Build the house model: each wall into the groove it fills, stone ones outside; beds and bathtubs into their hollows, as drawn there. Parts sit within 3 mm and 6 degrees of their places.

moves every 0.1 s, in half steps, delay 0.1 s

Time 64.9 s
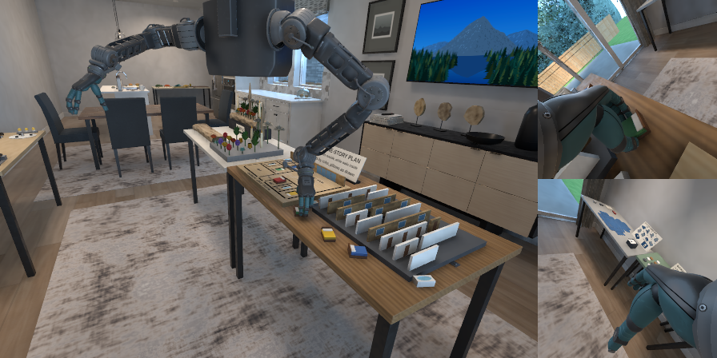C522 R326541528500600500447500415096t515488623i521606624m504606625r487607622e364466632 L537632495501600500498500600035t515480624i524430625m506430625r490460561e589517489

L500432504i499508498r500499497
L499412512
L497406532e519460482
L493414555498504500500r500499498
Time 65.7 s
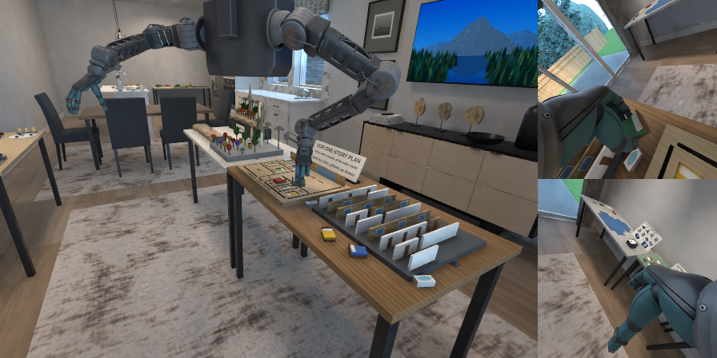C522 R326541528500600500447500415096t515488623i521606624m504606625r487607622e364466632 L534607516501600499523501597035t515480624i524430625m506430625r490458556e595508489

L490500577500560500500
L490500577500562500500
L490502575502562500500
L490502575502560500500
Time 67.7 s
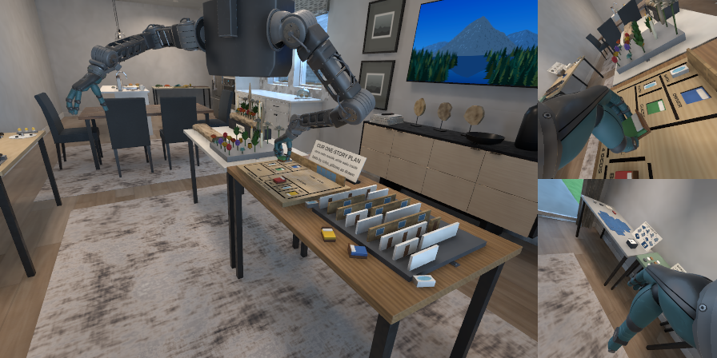C522 R326541528500600500447500415096t515488623i521606624m504606625r487607622e364466632 L522607597499600499562500421035t515480624i524430625m506430625r490458556e575533500

L488522593502542498500
L489546587500526498500
L493570565
L497580534
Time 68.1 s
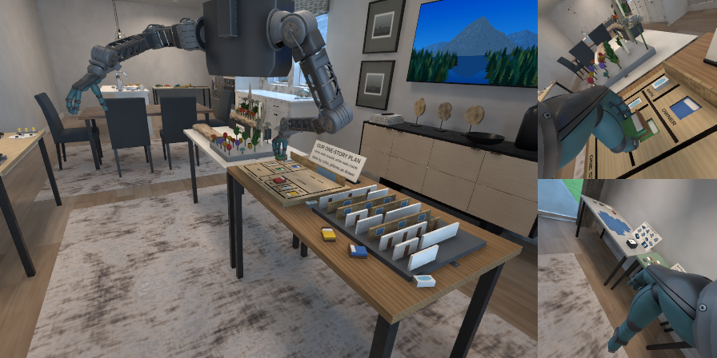C522 R326541528500600500447500415096t515488623i521606624m504606625r487607622e364466632 L520614613500600499543500410035t515480624i524430625m506430625r490458556e564541509

L499564510502500500500
L500536502
L500514500
L500504500
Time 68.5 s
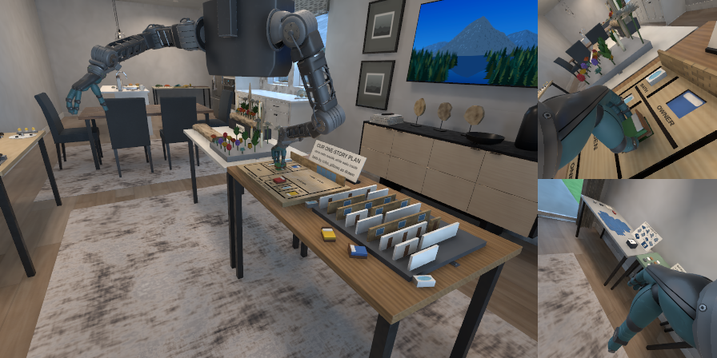C522 R326541528500600500447500415096t515488623i521606624m504606625r487607622e364466632 L520625616500600500543500410035t515480624i524430625m506430625r490458556e558543515

hold
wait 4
L502504500496500504500
L502508502495500508500
L502510502
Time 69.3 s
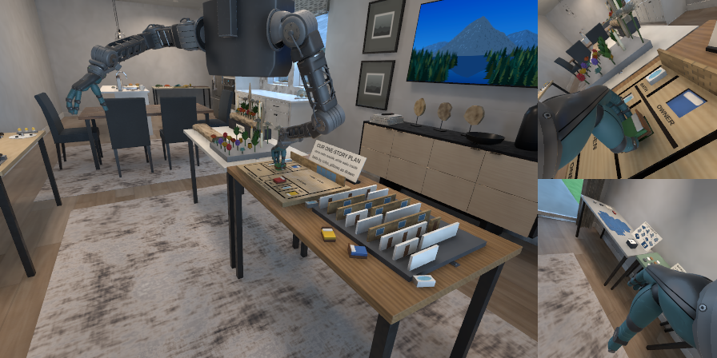C522 R326541528500600500447500415096t515488623i521606624m504606625r487607622e364466632 L520625616499600499543500410035t515480624i524430625m506430625r490458556e559543515

L500512500e494502502
L500512498e492504501
L500508500e494502502
L500504500e498500502
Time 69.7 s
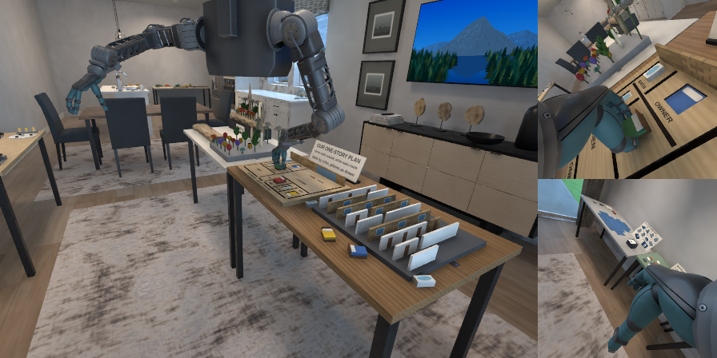C522 R326541528500600500447500415096t515488623i521606624m504606625r487607622e364466632 L520628616496600498543500410035t515480624i524430625m506430625r490458556e558543517

Le500500502
Lt500485497i500507499m499508497r500499500
hold
hold
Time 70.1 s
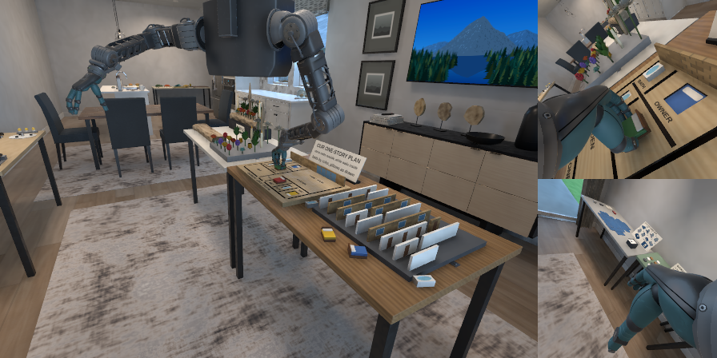C522 R326541528500600500447500415096t515488623i521606624m504606625r487607622e364466632 L520628616496600498543500410035t515480624i524430625m506430625r490457556e558543517

Lt500492499i499504499m500504499
Lt501500500i499500500m501500500r500501500
Lt500502500i500498500m500498500
Lt500504500i500496500m500496500
Lt500510500i500488500m500488500r500501502
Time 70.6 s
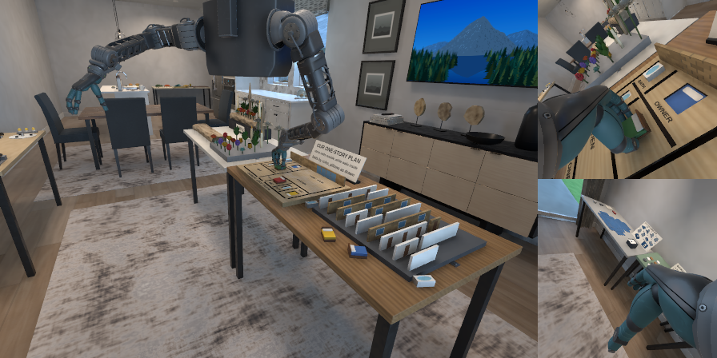C522 R326541528500600500447500415096t515488623i521606624m504606625r487607622e364466632 L520628616496600498543500410040t515483625i524428626m506428625r490458556e558543517

Lt500514500i500484500m500484500r500501505
Lt500509500r500502506
Li500494500r500501506
Lr500501505
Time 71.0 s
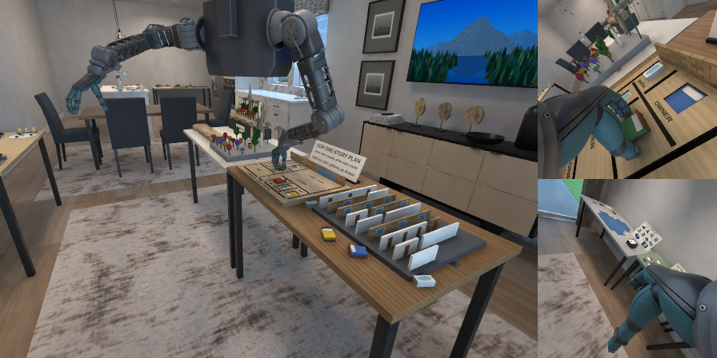C522 R326541528500600500447500415096t515488623i521606624m504606625r487607622e364466632 L520628616496600498543500410067t515494625i524413626m506413625r490460562e558543517

Lr500500504
hold
hold
L500488500
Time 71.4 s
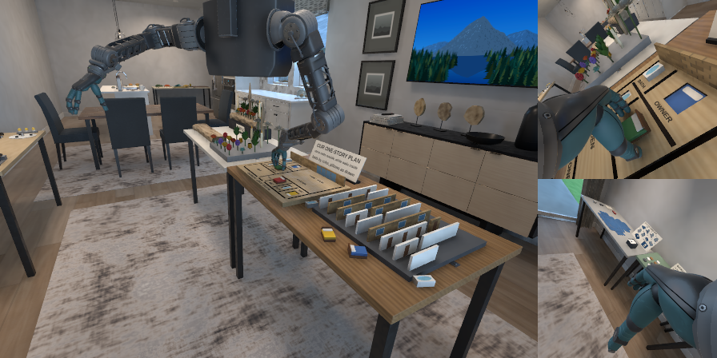C522 R326541528500600500447500415096t515488623i521606624m504606625r487607622e364466632 L520628616496600498543500410067t515494625i524413626m506412625r490460566e558543517

L500470500
L498444494
L495418486e522492470
L487416465500498500500e522492456
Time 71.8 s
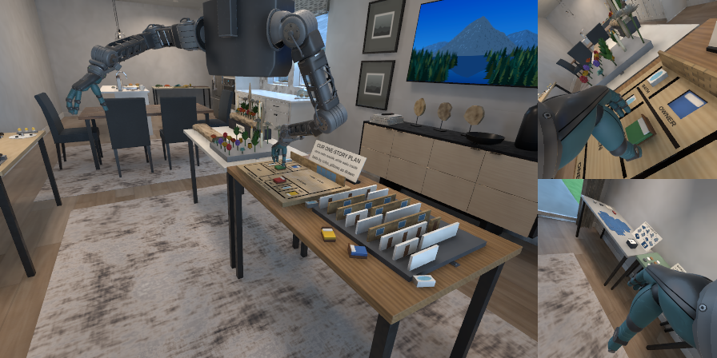C522 R326541528500600500447500415096t515488623i521606624m504606625r487607622e364466632 L519620615496600498543500410067t515494625i524413626m506412625r490460566e560542515

L474434434498496500500e519492440
L462462409498492500500e516490428
L457484399500486500500e516486428
L457498395500478500500e521480434
